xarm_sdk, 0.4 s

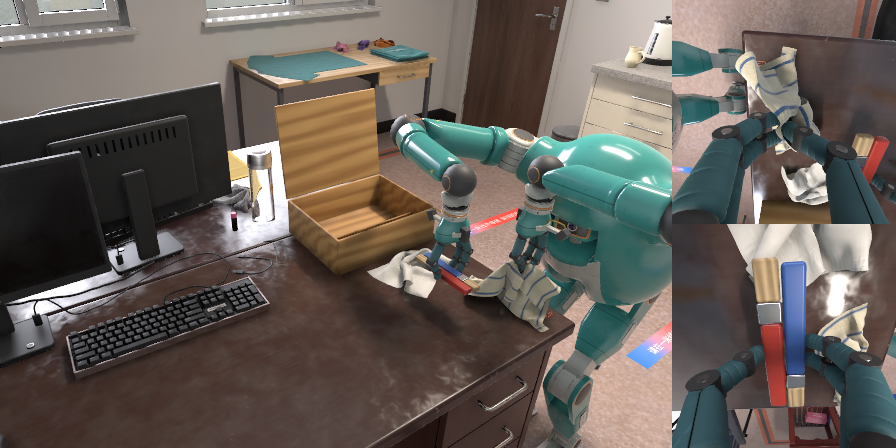R 485 -78 102, 0 0 -100, -100 -1 0, 42, tips 0 -29 145, 12 30 146, -12 30 147. L 350 30 130, 0 0 -100, 100 1 0, 0, tips 0 5 143, 12 -8 146, -12 -8 146. Base. Camera 1255 599 810, -48 -72 -51, -83 55 1
right.set_servo_cartesian([485.3, -78.1, 102.1, 179.9, 0.1, -89.3])
right.set_gripper_position(284)
right.move_thumb(0.0, -29.4, 145.2)
right.move_index(11.5, 29.8, 146.5)
right.move_middle(-11.5, 29.8, 146.5)
left.set_servo_cartesian([350.2, 30.1, 130.4, 179.8, 0.2, 90.7])
left.set_gripper_position(0)
left.move_thumb(0.0, 5.2, 142.9)
left.move_index(11.5, -8.0, 146.0)
left.move_middle(-11.5, -7.5, 145.6)
base.move(0.0, 0.0, 0.0)

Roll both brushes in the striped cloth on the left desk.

right.set_servo_cartesian([486.2, -127.4, 110.7, 179.8, 0.0, -89.3])
right.set_gripper_position(186)
right.move_thumb(0.0, -16.4, 141.3)
right.move_index(11.5, 19.2, 144.4)
right.move_middle(-11.5, 19.1, 144.5)
left.set_servo_cartesian([350.1, 30.1, 130.4, 179.8, 0.2, 90.7])
left.move_thumb(0.0, -5.8, 137.5)
left.move_index(11.5, 3.3, 141.1)
left.move_middle(-11.5, 3.4, 140.6)
